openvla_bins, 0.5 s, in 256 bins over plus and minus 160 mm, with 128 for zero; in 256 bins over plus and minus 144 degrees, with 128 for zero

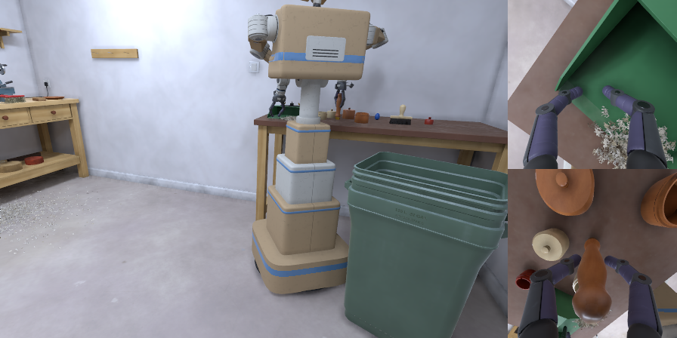R 559 -420 1811, -2 95 32, 20 32 -93, 36, tips 0 -25 146, 0 27 147. L 147 -362 1843, -14 81 57, 92 -10 37, 30, tips 0 24 146, 0 -23 146. Base. Camera 1116, 2 -95 -32

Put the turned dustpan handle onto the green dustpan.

128 128 128 128 128 128 25 128 138 125 128 114 123 128 128 128 128 128 128 81 128 127 128 128 128 128 128 128 128
